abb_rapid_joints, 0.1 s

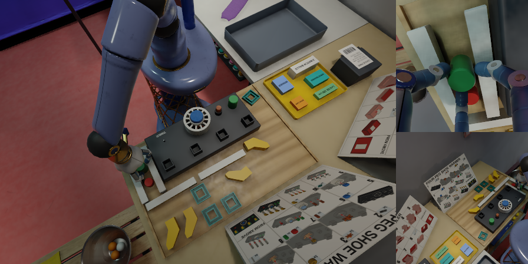R joints 16 42 -34 104 32 45 -112, 407 -305 52, 0 1 -100, 70 71 0, 37, tips 0 -25 147, 24 14 146, -23 13 147. Torso joints 519. Base. Camera 670 -166 726, -37 14 -92, 48 87 -6
MoveAbsJ [15.6,41.6,-34.3,103.8,32.2,45.2,-112.1], vmax, fine, tool0;
g_MoveTo 36.8;
Set_thumb [0.0,-25.4,146.9];
Set_index [23.6,13.6,146.5];
Set_middle [-23.1,13.0,147.0];
Set_torso [519.2];
Set_base [0.0,0.0,0.0];

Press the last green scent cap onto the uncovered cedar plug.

g_MoveTo 17.4;
Set_thumb [0.0,-19.4,146.9];
Set_index [19.6,11.6,146.5];
Set_middle [-18.1,10.0,147.0];
